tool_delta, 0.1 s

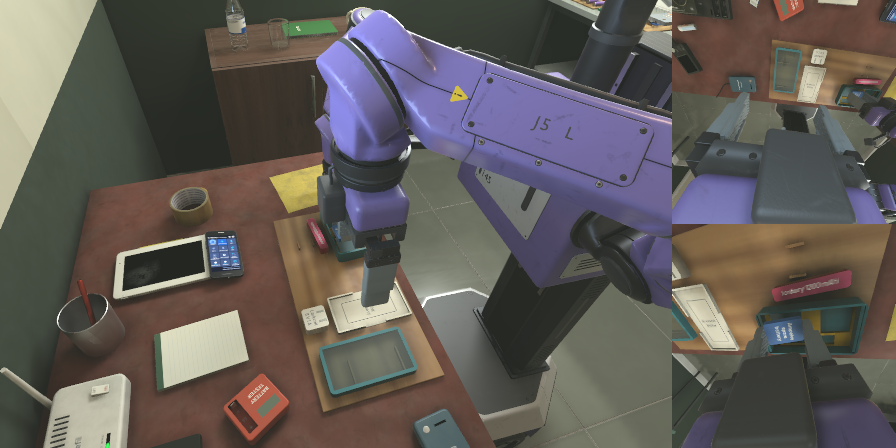R 19 584 574, 5 98 -20, -30 20 93, 51. L 31 342 287, 0 100 0, -23 0 97, 94. Base. Camera 643, 1 71 71, 100 -1 0

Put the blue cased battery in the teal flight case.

R494500519501508500490 L500500500 B500500500
